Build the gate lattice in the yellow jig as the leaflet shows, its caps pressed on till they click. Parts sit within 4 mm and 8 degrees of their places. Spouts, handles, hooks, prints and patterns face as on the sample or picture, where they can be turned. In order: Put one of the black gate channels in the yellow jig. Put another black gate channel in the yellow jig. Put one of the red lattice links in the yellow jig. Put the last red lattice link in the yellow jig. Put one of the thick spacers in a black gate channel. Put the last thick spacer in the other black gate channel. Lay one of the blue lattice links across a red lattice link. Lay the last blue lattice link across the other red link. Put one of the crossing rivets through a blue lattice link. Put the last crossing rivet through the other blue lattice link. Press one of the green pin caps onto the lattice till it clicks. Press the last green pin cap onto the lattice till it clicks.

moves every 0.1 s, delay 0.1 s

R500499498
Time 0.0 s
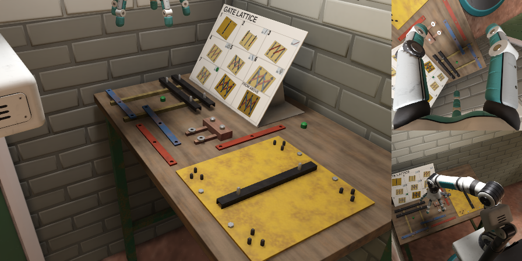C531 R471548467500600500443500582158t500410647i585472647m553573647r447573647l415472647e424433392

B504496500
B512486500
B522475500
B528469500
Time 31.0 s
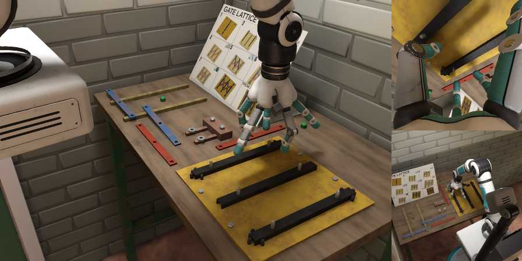C531 R540610431500600499450501587081t500445647i613463629m526536646r473537647l387463629e488464401

R492501534t500511497m494492490r506492489
R493506533t500511493m494492494r506492493
R494513530t500512490m494491497r506492497
R494519524t500511489m496495499r505493499
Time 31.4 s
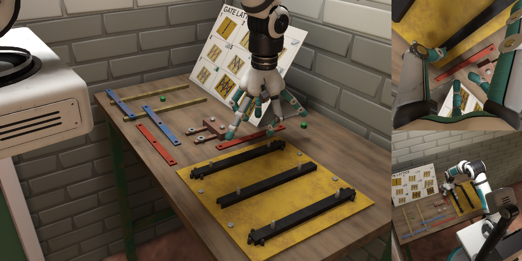C531 R537611447500600499451501587054t500458644i613463629m518525634r482525634l387463629e486468409

R496523514t500511492m497496499
R499522505t500509495
R500513500t500507499
Rt500506500
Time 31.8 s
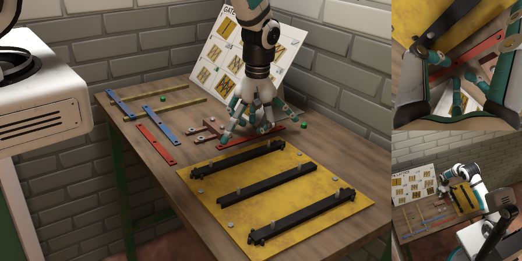C531 R535621454500600499451501587035t500471633i613463629m514520633r486519633l387463629e488476414

Rt500495501i499500501m499498499r502498499l501500501
Rt500502499i500500499m500499500r500499500l499500500
Ri500500499r499500500
Rt500505499i501500499r499501500
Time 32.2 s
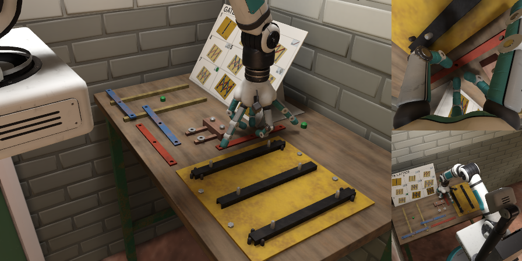C531 R535622454500600500451500587031t500474633i612464630m513518632r487518632l387463629e488477415

hold
Ri500500501
R500499499i499500501
Ri499500501
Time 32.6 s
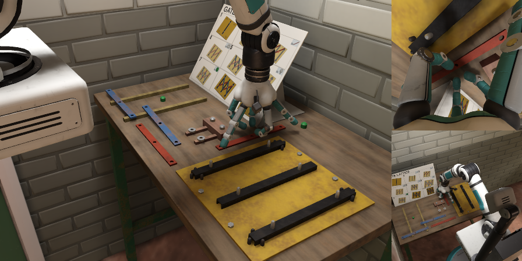C531 R535622454500600500451500587030t500477632i614463628m514518632r486518632l388464630e488477415

hold
Ri502499498
R500504498
R499511498500499500500i502499498
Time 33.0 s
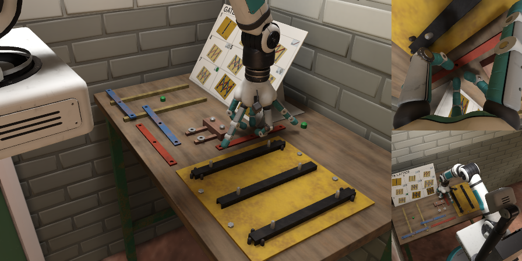C531 R536622454500600500451500587030t500477632i612464630m514518632r486518632l388464630e488478415

R499513499
R500510499
R500505499
Ri501500499
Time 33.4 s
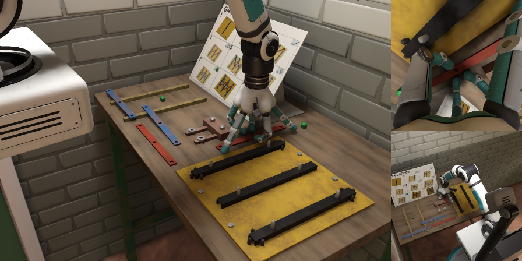C531 R535627454500600500450500587029t500478632i613463629m514518632r486518632l388464630e489481416

R499501499t500499501i501500499
Ri501500499
Ri500501500
Rt500503501m498497500r503497500
Rt500504501m497496500r503496500
Rt500504501
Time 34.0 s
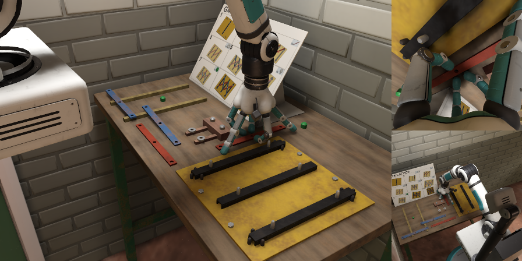C531 R535627454500600499450501587028t500478632i613463629m513518632r487518632l388464630e489481416

Rt500504500m497496500r503496500
Rt500504500m497496500r503496500
Rt500499500m499500500r503496500
Rt500502498m498498498r501498498l499500499
Rt500507495i498501502m496494495r503495495l502501502
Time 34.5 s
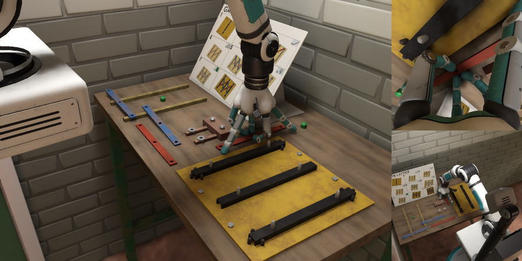C531 R535627454500600499450501587018t500482633i612464630m510514633r491513633l388464630e490481416

Rt500512491i495502505m494492492r505492492l505501504
Rt500512492i492503507m495491493l507502506
R500496499i491503507r505490493l507502506
R500489499m496490493
R500477496i491503507l507502505
